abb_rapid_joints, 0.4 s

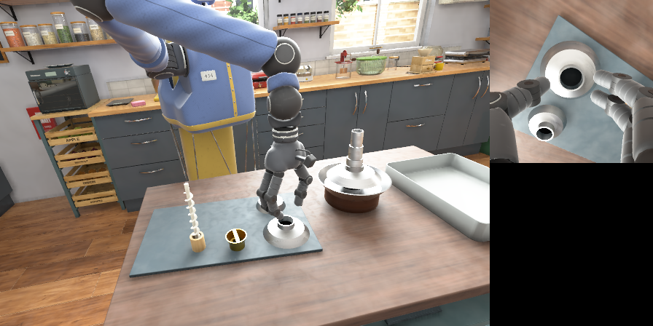R joints 112 24 -125 93 -63 15 -118, 848 -145 882, 5 -3 -100, 9 -100 3, 57, tips 0 -40 176, 15 39 178, -15 39 178. Torso joints 627. Base. Camera 1309 -487 1275, -81 41 -42, 48 87 -8
MoveAbsJ [112.0,24.1,-125.0,93.4,-63.5,14.6,-118.1], vmax, fine, tool0;
g_MoveTo 57.1;
Set_thumb [0.0,-40.3,176.1];
Set_index [15.2,39.1,178.0];
Set_middle [-15.2,39.4,178.1];
Set_torso [627.2];
Set_base [0.0,0.0,0.0];

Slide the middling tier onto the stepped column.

MoveAbsJ [111.9,24.3,-125.2,93.5,-63.4,14.3,-118.2], vmax, fine, tool0;
g_MoveTo 57.6;
Set_thumb [0.0,-40.0,176.1];
Set_index [15.2,39.0,178.0];
Set_middle [-15.2,40.0,178.1];
